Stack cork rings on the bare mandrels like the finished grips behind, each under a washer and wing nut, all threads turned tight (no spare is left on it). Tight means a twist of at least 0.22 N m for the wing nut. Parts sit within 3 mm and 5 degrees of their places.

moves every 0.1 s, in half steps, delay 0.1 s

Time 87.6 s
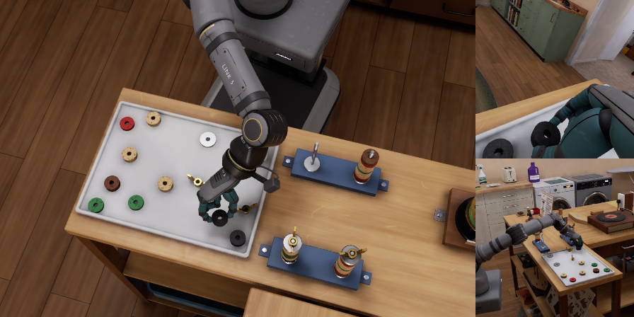C566 R490760338510593464404499471016t513519604i512559605m505536558e479711439

R584442560500458500500t500505499i501495499m500501499e480456550
R584446560500458500500e485460547
R586450560502458498500m500501498e487466543
R586454560502458498500e488472539
R588458560502458498500e490478533
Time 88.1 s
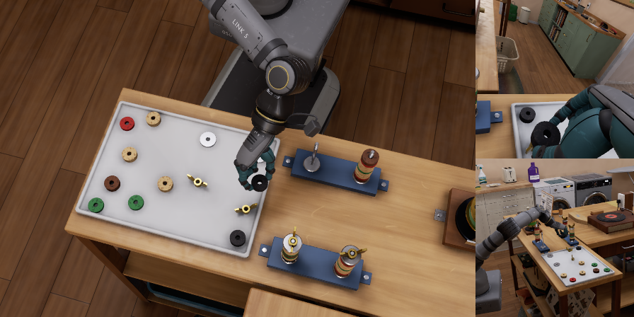C566 R512746353522593470421499439016t513519604i513559605m505537556e476702449

R587462562500460500500e491482529
R584472558500466500500
R574482553500474500500
R558494539500484498500
R541500529
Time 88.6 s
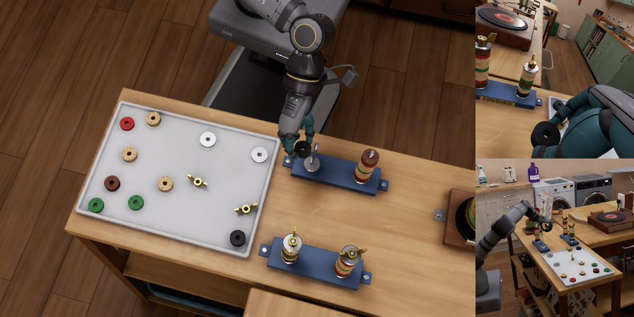C566 R529741365528593476437499422016t513519604i513559605m505537556e476698454

R522502517
hold
hold
hold
hold
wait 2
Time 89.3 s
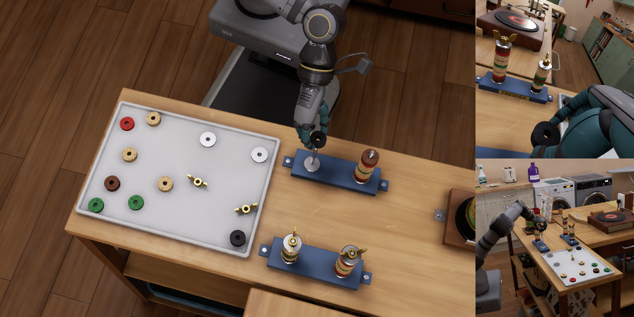C566 R534741367529593476438499421016t513519604i513559605m505537556e476697454

R496500498
hold
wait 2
R500504502
R500510502
R500518502
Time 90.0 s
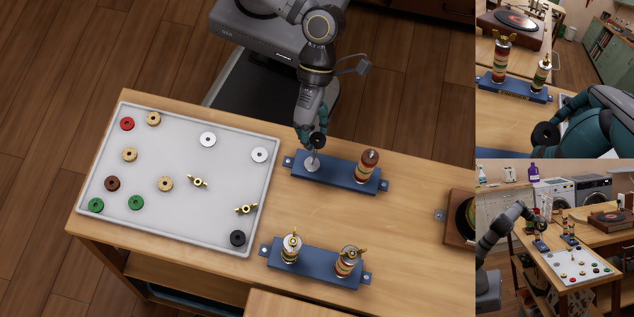C566 R534742367529593476438499421016t513519604i513559605m505537556e476698454

R500524500
R500538500e495512491
R500552500e493514487
R498570502e494516485
R498580502e496516483
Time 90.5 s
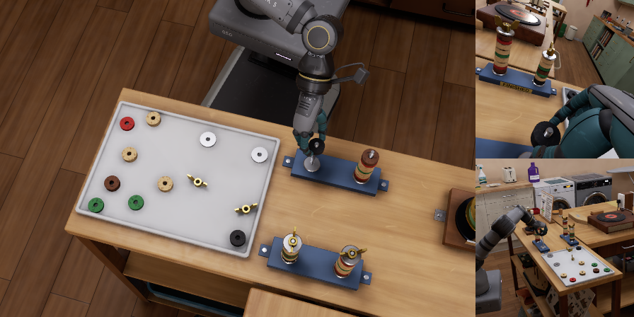C566 R534752367529593476438499421016t513519604i513559605m505537556e475700452

R498580500
R498574500t500504499i501496499
R500556500t500501500i500499500
R498536502t500499500i500501500
R498518502t500499500i500501500
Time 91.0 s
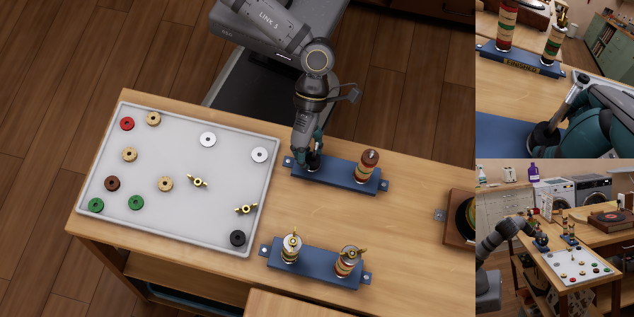C566 R534767367529593476438499421018t512518604i513560605m505537556e476703448

Rt500498500i500502500
R498500500t500497500i500503500
Rt500496500i500504500
Rt500496500m500499502
Rm500499504
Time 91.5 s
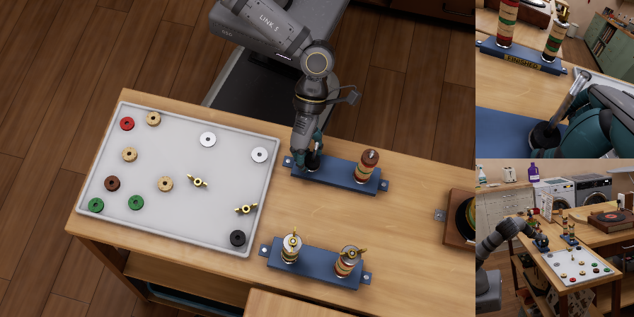C566 R534768367529593476438499421024t512514604i513564605m505537557e476703448

R488496503i500501500m500500505
R471490507m500500504
R447482504500502500500m500500503e472498531
R428478500500506500500t500501500e465498538
R408476494502512500500e465500542
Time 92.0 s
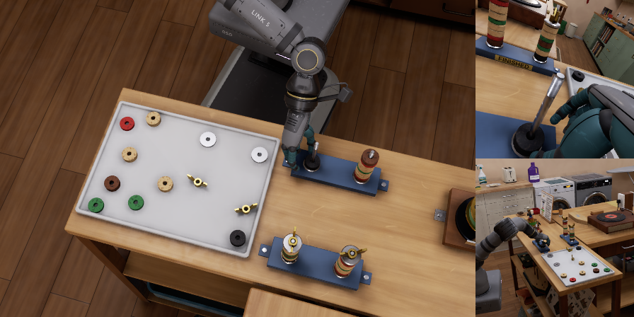C566 R526765368529593476437499422025t512513604i513565605m505536562e471702453

R392474490502516500500e467498545
R383474485500520500500e471500543
R379476482500522500500e473502539
R377480480500522500500e476506532
R377484480500520500500e479510526
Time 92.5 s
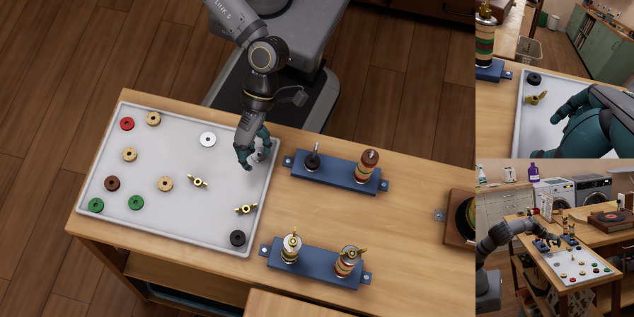C566 R497759364525593472425500433024t512514604i513565605m505536562e465703462

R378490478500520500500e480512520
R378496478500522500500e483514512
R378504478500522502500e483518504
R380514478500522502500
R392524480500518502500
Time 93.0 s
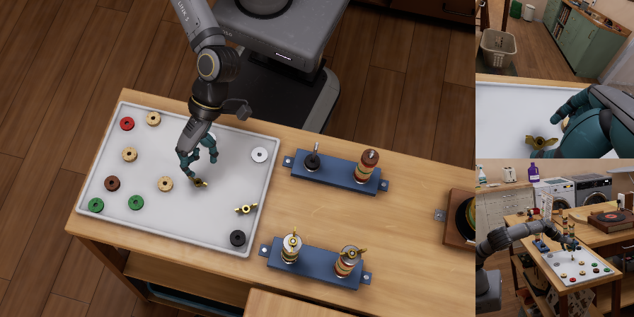C566 R472760360520593469416500445024t512514604i513565605m505536562e460706465

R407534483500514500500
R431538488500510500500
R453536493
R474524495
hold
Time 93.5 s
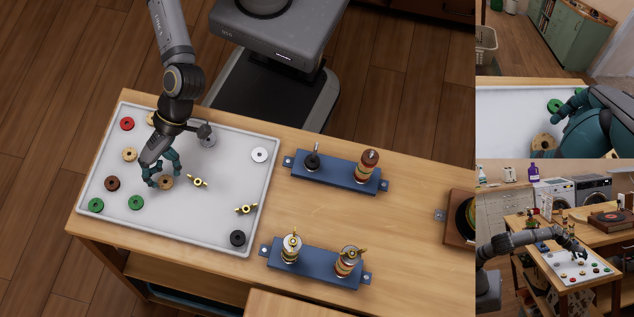C566 R457767357518593468413500451024t512514604i513565605m505536562e458711463

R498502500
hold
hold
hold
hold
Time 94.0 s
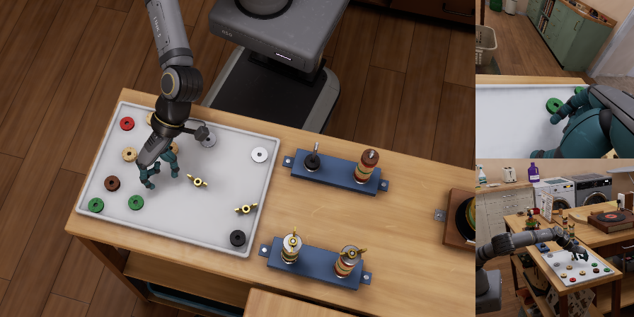C566 R457767357518593468413500451024t512514604i513565605m505536562e458711463

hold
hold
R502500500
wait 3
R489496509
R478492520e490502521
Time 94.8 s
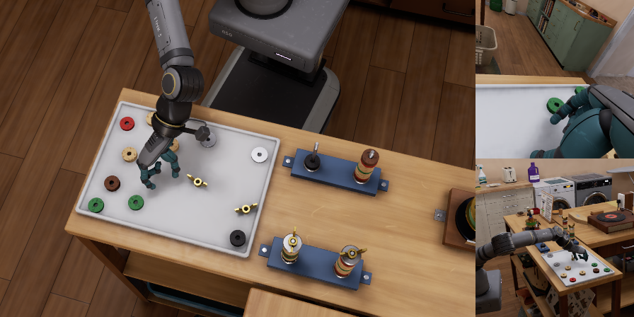C566 R457767357518593468413500451024t512514604i513565605m505536562e458711464

R462488532500504500500
R451488541500510500500
R442490550500518500500
R438492553500526500500
R438498553500524500500e495490540
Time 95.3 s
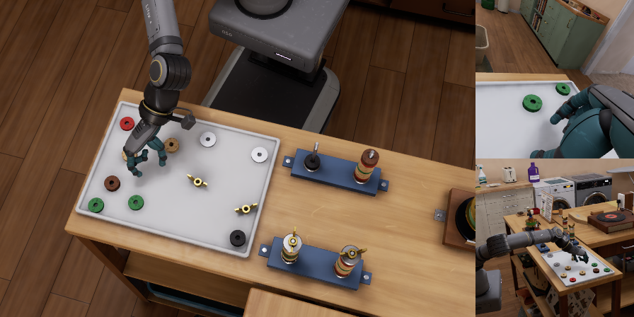C566 R446765366515593466408500460024t512514604i513565605m505536562e456709472

R444504548500518500500e494496536
R458512535500510500500e493502527
R471514523e496502518
R487512511e497504508
Re498502504
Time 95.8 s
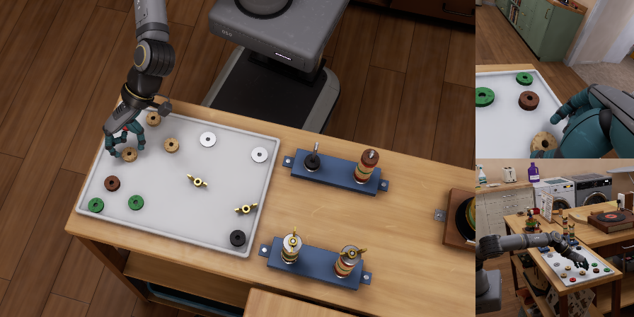C566 R437767374512593465405500468024t512514604i513565605m505536562e455708478

hold
R500500500
hold
Rt500503500i500498500
R500512500t500502500
R500524500500502500500t500505500i500496500m500500498
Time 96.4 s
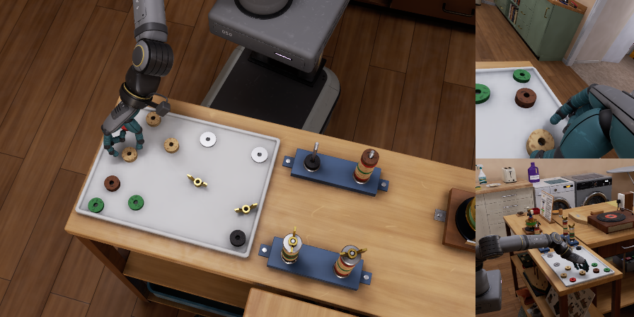C566 R437768374512593465405500468022t513516604i513564605m505536562e455709478

R500526500m500500501
R498520500i500496500m500500501
Rt500503500m500500501
Rt500504499i500495499m500500498
R500500500t500503500i500497500m500500497
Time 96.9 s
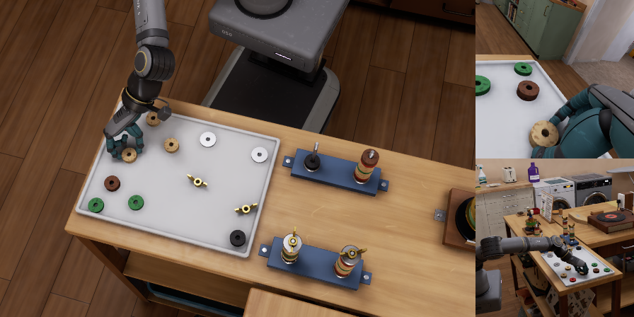C566 R437772374511593465405500469016t513520604i513560605m505536561e455710477

Rt500503500i500496500
Rm500500497
R500498500t500505499
R504492498i500495499
R514482500
R534468498t500504499i500496499
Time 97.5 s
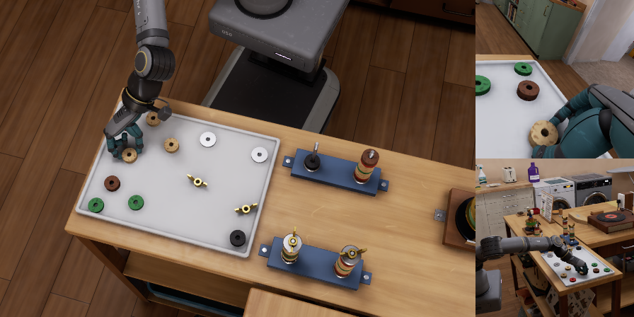C566 R438771374511593465405500469015t513520604i512559605m505536558e455709477

R555456496t500503500e516478498
R581448493i501497500m500500501e523472493
R599444493t500505499i501495499e528466487
R614444493m500501500e532464482
R618448493t500504499i500496499e535466476
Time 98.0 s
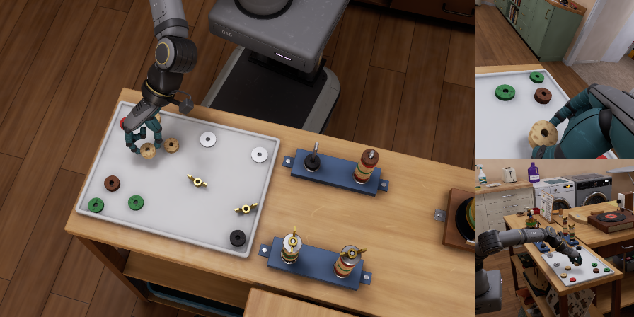C566 R454761373511593465405500469015t512520605i513559605m505536558e460702475

R618452493i500497500e535470472
R620456492502498500500t501505499i501495499e536472468
R620458492502488500500t500505499e531478471
R620460492500474500500e525486479
R618462491500464500500e516492484
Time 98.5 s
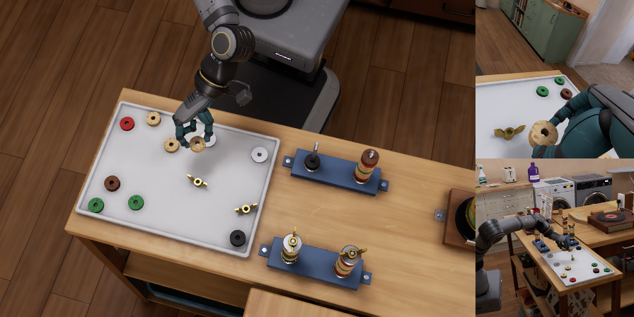C566 R481750371512593466406499465016t512520604i513559605m505537558e468696469

R618466491500458500500e512496481
R618468491500456498500e513498477
R618470491500456498500e513500473
R620474492500456498500m500500499e516502468
R620478492500458500500t501506499e520504462
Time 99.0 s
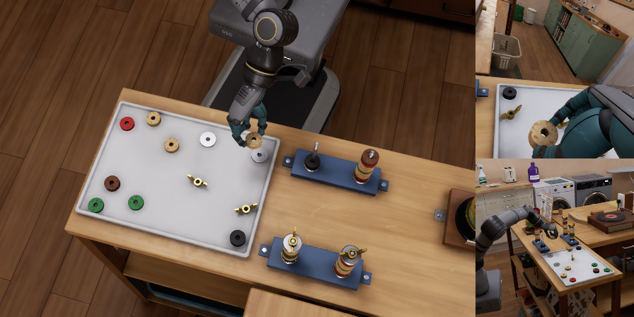C566 R508743369523593471422500437016t512520604i513559605m505537558e471696464

R610484492500464500500e525504461
R597490493500472500500i501494499m500500499e527502461
R575498494500484498500
R553502496i500494499
R529502497
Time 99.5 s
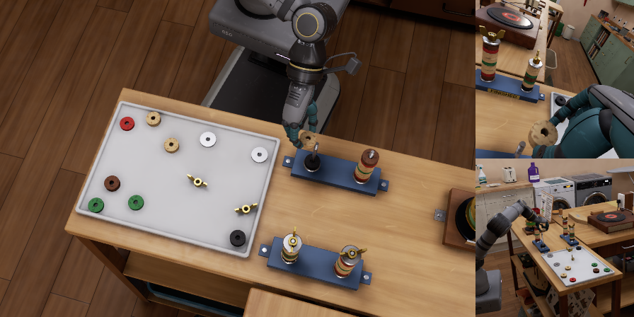C566 R531741368528593478438500421016t513520604i513559605m505537556e477696456

hold
R500500500
hold
hold
R498500500500498500500
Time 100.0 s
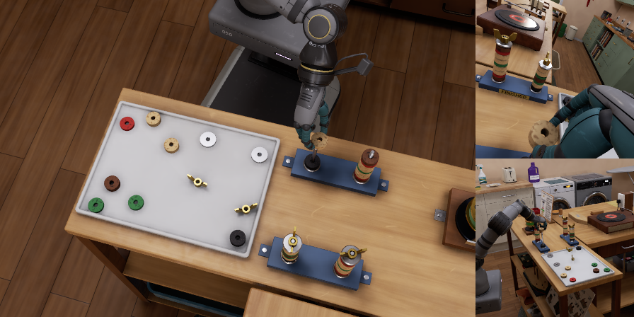C566 R534741367529593478438500421016t513520604i512559605m505537556e478696455

hold
R496502502
R494506503
R494512503
R496520502
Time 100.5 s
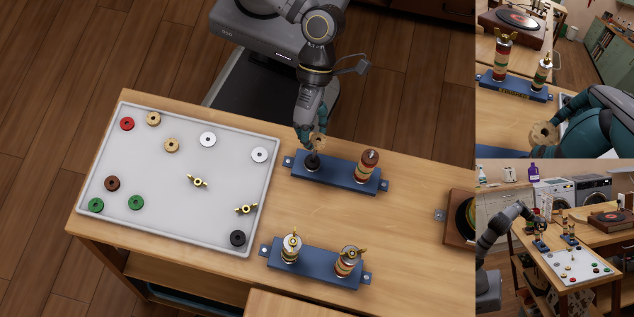C566 R533743368529593478439500421016t513520604i512559605m505537556e477696456

R498536500
R500558500
R500576500e498514484
R498588500e496518479
R498582502t500503500i501497500e496518479
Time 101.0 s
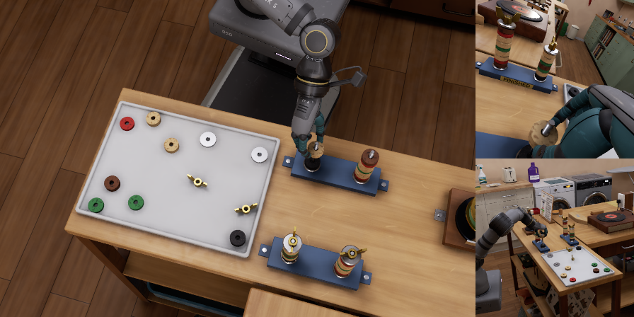C566 R533756368529593478439500421016t513520604i512559605m505537556e477698453

R498562502t499500500i500499500e500514484
R500536502t500499500i500501500
Rt500498500i500502500
R498504500t501498500i500503500
Rt500497500i500503500
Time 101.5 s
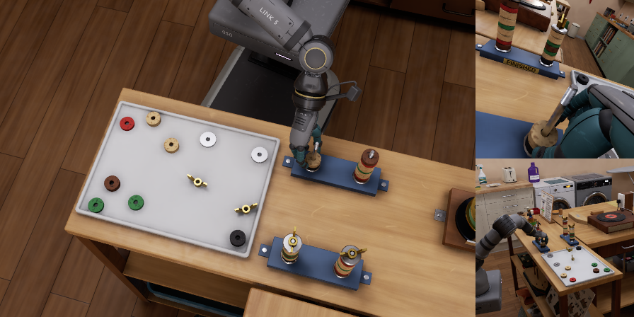C566 R533764368529593478439500421019t513518605i512562605m505537556e477700451

Rt500495500i500504500m500500502
Rm500499504
Rm500500505
Ri500501500m500500504
R498498500
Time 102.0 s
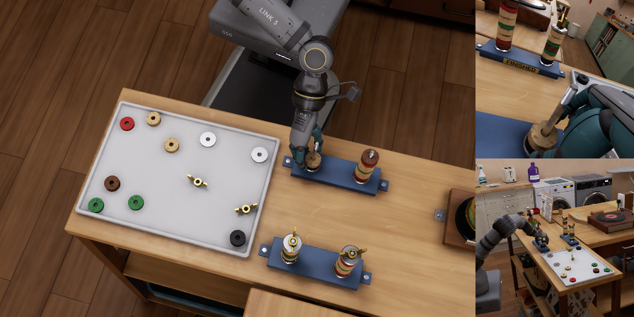C566 R533764368529593478439500421025t512513605i512565605m505537561e477700451

hold
Rm500500501
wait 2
R481490504
R463484506500502500500
R439480503500506500500
R420482495500508500500t500501500i500499500
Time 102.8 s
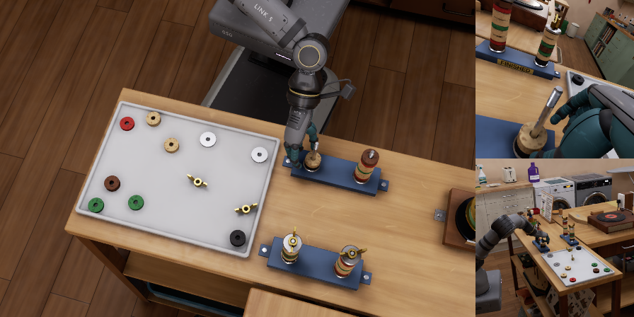C566 R528762368529593477438500421025t512513605i512565605m505537562e474699455

R399486486500514500500e464504536
R384490479500518500500e464510532
R378496474500520500500e467512526
R376500472500522500500e473514521
R374502472498522500500e476516515
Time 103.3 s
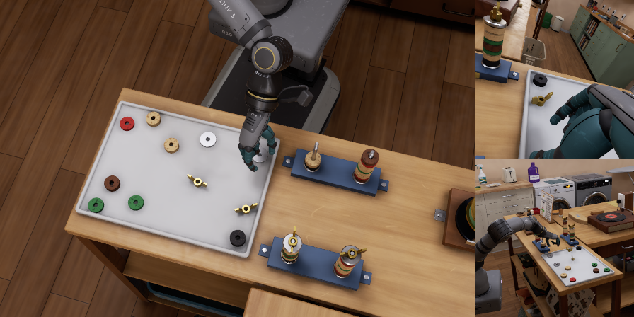C566 R503760364526593474429500430024t512514605i512565605m505537562e467701461

R375504470498522500500e479518510
R377506468500522500500e480520502
R377508466500522500500e483524494
R379512466500522502500e483528490
R379514466500522502500
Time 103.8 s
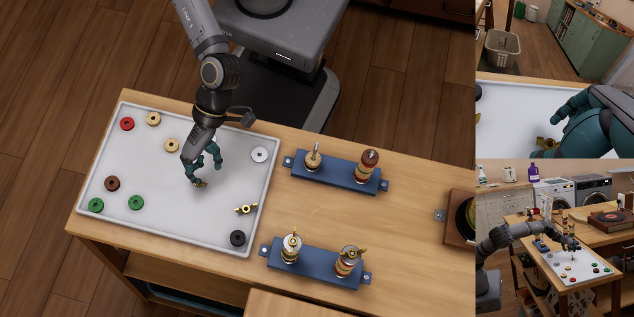C566 R474762356521593470418500443024t512514605i512565605m505537562e462706462

R379516466500522502500
R381516466498520500500
R393516470498516500500
R406518473498514500500
R428518480
